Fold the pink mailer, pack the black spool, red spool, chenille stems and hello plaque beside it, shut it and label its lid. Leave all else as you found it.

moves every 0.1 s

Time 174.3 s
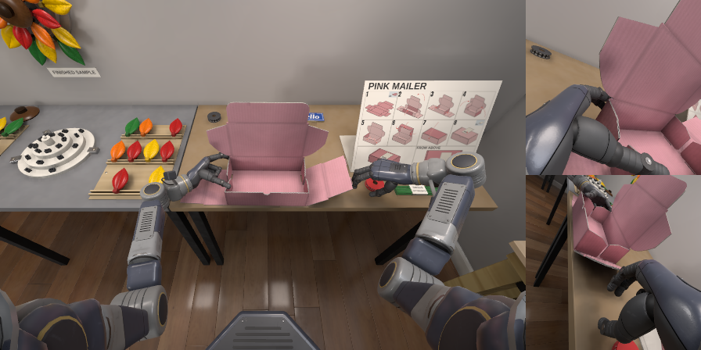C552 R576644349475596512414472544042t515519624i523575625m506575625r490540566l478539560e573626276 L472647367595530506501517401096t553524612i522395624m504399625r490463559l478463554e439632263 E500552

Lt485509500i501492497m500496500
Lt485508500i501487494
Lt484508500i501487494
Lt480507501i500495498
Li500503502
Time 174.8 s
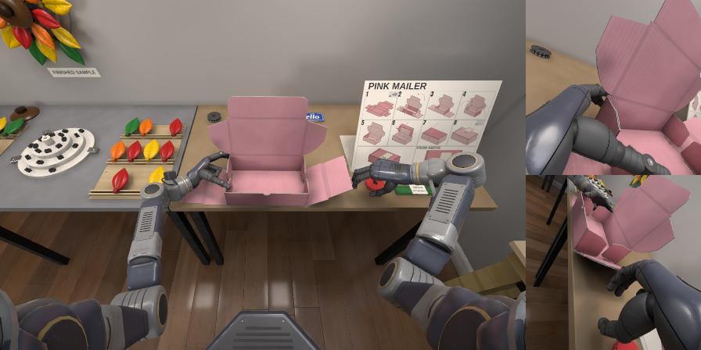C552 R576644349475596512414472544042t515519624i523575625m506575625r490540566l478539560e573626276 L472647367595530506501517401096t553526612i523382618m504395625r490463559l478463554e439632263 E500552

Lt479506501i500510505
Lt479506501
hold
Lt482506501
Lt484506501
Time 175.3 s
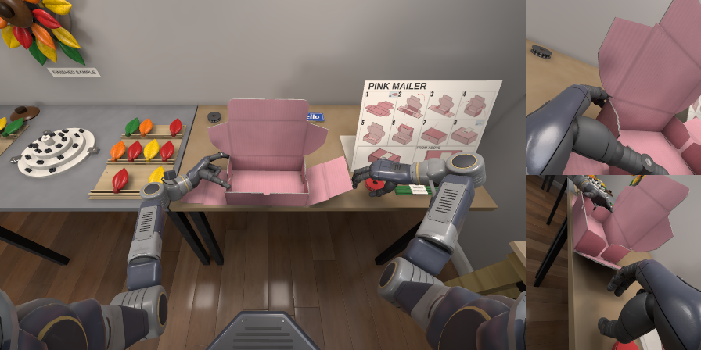C552 R576644349475596512414472544042t515519624i523575625m506575625r490540566l478539560e573626276 L471647367595530506501517401096t552525612i523390622m504395625r490463559l478463554e439632263 E500552

hold
hold
L502506494
L502505492
hold
hold
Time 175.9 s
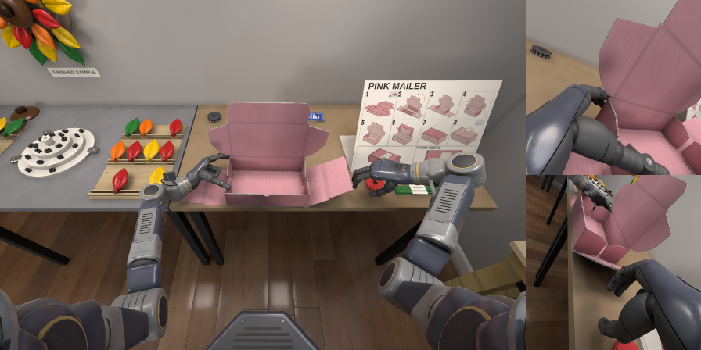C552 R576644349475596512414472544042t515519624i523575625m506575625r490540566l478539560e573626276 L472647366595530506501517401096t553525612i523390622m504395625r490463559l478463554e439633262 E500552

hold
R492503496501500500500
R484504493502499501500
R479494495503496502500 L501506496
R476481500504493502500
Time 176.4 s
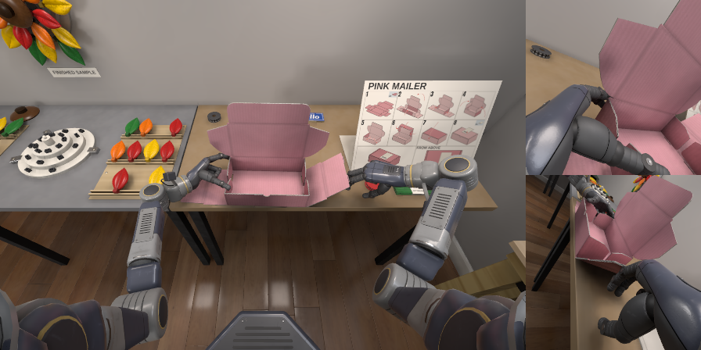C552 R570643348473595515413469539042t515519624i523575625m506575625r490540566l478539560e570628273 L472647366595530506501517401096t553525612i523390622m504395625r490463559l478463554e439633262 E500552

R474476503504492502500
R475475504504492502500
R475475504504492503500
R476477503505492502500
R478485502504493501500
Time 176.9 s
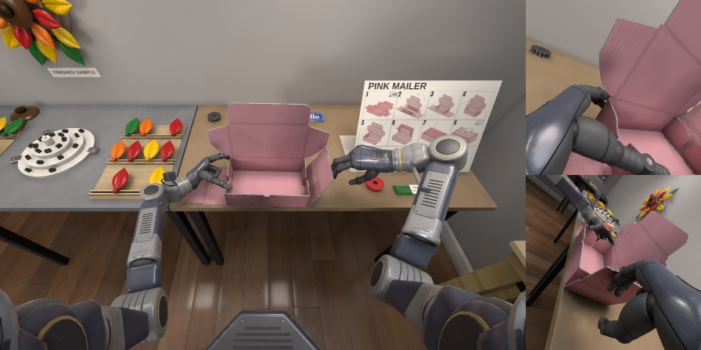C552 R556630350467593518410463523042t515519624i523575625m506575625r490540566l478539560e569626277 L472647366595530506501517401096t553525612i523390622m504395625r490463559l478463554e439633262 E500552

R479491502503495501500
R481495502502496500500
R482496501502496500500
R482497501503496500500
R482497501503496500500
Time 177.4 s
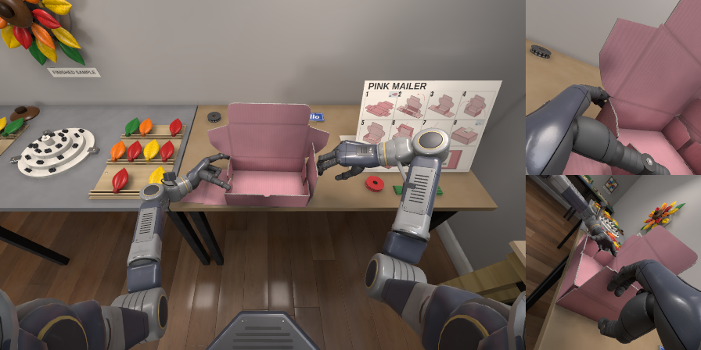C552 R546628351465592519408462514041t515519624i523575625m506575625r490540566l478539560e566626278 L472647366595530506501517401096t553525612i523390622m504395625r490463559l478463554e439633262 E500552

R482496501502496500500
R482497501502496499500
R482499501503496499500
R482501501503497498500
R482503501503498498500
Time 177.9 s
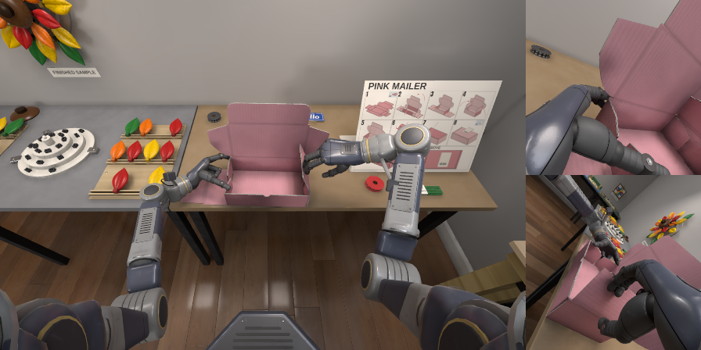C552 R536628352466592521407464506041t515519624i523574625m506574625r490540566l478539560e564626279 L472647366595530506501517401096t553525612i523390622m504395625r490463559l478463554e439633262 E500552

R482505500504499497500
R483509500504500495500
R485512500504500494500i501504501
R487513500504501493500i501504501
R489515500505502491500i501505501
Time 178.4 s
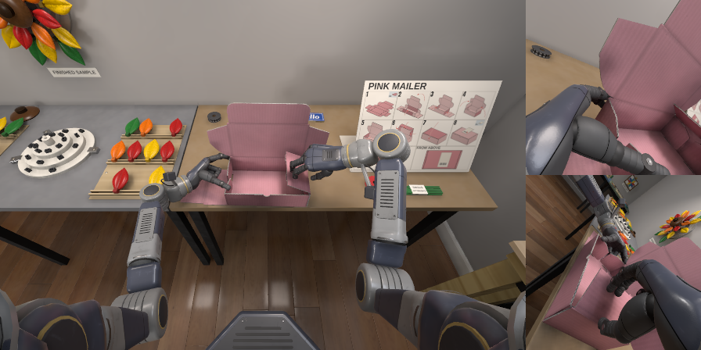C552 R529633352476593528404474504041t515519624i524573625m506575625r490540566l478539560e561629275 L472647366595530506501517401096t553525612i523390622m504395625r490463559l478463554e439633262 E500552

R492517500506502488500
R494518500507501486500
R498517499508501487500i500503500
R502518498508501488500
R506520499504500491500i500499500
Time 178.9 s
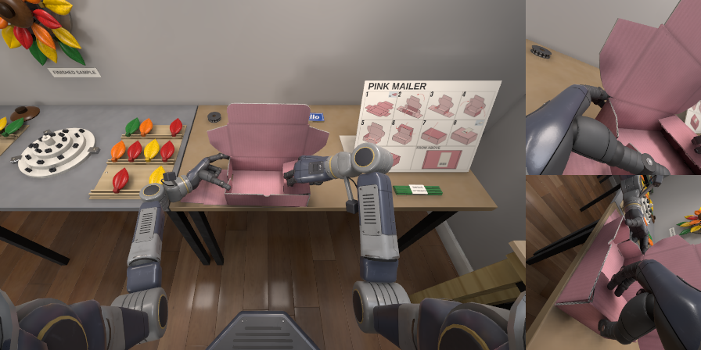C552 R529643353498591541400496504044t514517624i524578626m506575625r490540566l478539560e559632268 L472647366595530506501517401096t553525612i523390622m504395625r490463559l478463554e439633263 E500552

R508515500502500494500t501505500i500497500m500498500l500500499
R506509500t501507499i499495499m500496499r500500498l501500498 Lt474506502
R503503499m500497499r500500497l501500497 Lt473507502
Rt500498500i500497499m500502500r500500501l500500501
Ri500497500 Lt474506502
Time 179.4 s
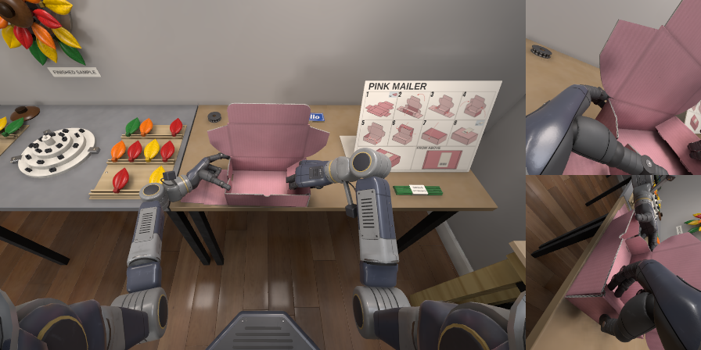C552 R531646353501591542400500504039t515522624i524578625m506574625r490540565l479539559e559632266 L472647366595530506501516401096t551526612i523391622m504395625r490463559l478463554e439633263 E500552

Ri500496500m500503501l500500502 Lt474505502
R501500500t500503500i500499500m500497500 Lt474506501
R502502501i500501500m500496500
R504503501m500495500
R505504501500499499500t500503500m500501500
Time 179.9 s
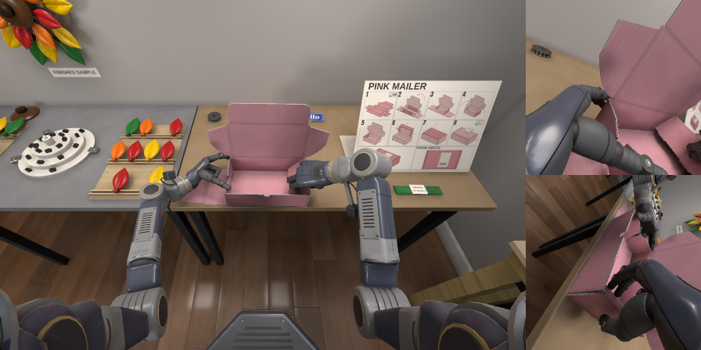C552 R532646353501591542400500504038t515523624i524579625m506574626r490540566l479539560e559632266 L472647366595530506501516401096t550526612i523391622m504395625r490463559l478463554e439633263 E500552

R505505501m500500499
R504504502t500502501m500500499
R503504501500500500500t500502500m500500501
R502504501t500503500m500501500
R502504500t500504500
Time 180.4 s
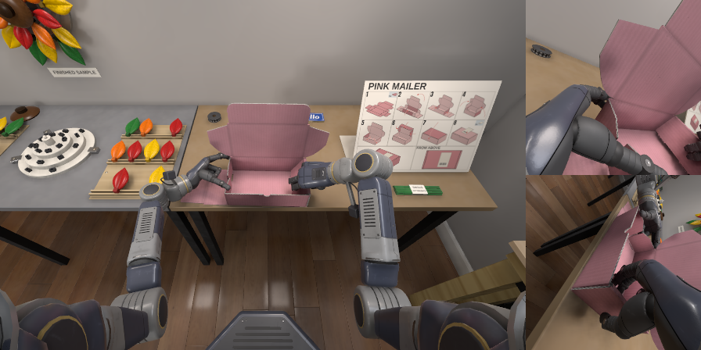C552 R533648354501590543400500503036t516527624i524580625m506576625r490540566l479539560e559632266 L472647366595530506501516401096t550526612i523391622m504395625r490463559l478463554e439633263 E500552

R502503500
R501503500t499503500
Rt499503500m500501500
Rt500503500i500499500
R500501499i500499500
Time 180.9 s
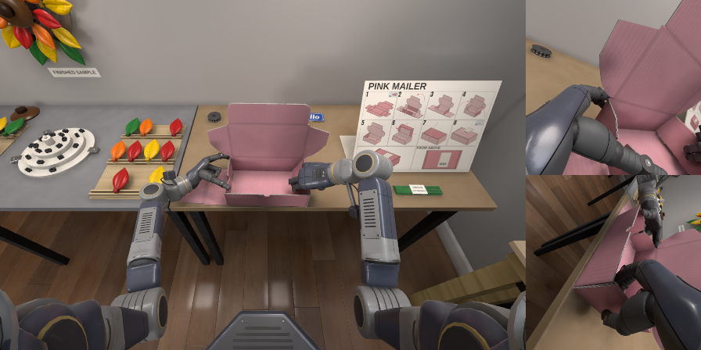C552 R533649354501591542400500503032t515532624i524580625m506578625r490540566l479539560e559632266 L472647366595530506501516401096t550526612i523391623m504395625r490463559l478463554e439633263 E500552

Rt500503500i500499500
Rt500503500i501500500
Rt500503500i501500500
Rt500503500
Rt500503500
Rt500503500
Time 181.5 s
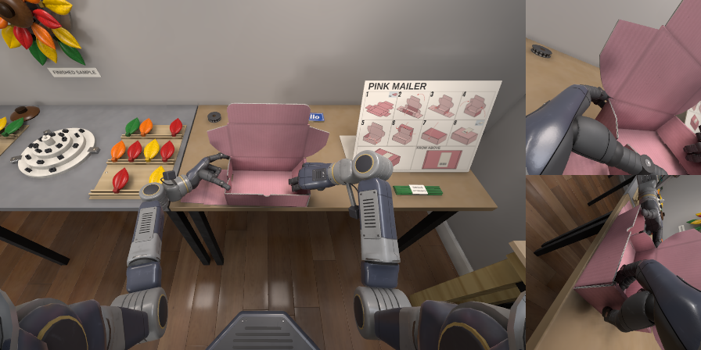C552 R533649354501591542400500503028t515536624i524581625m506578625r490540566l479539560e559632266 L472647366595530506501516401096t550526612i523391623m504395625r490463559l478463554e439633263 E500552

Rt500503500
Rt500503500
Rt500506498i499496500m500497500r500500499
Rt502521491i499487499m500489498r500500497l500500498
Rt504533481i498480496m499482494l501500497
R499500500500499500500t505535479i498480496m499482494r500500497
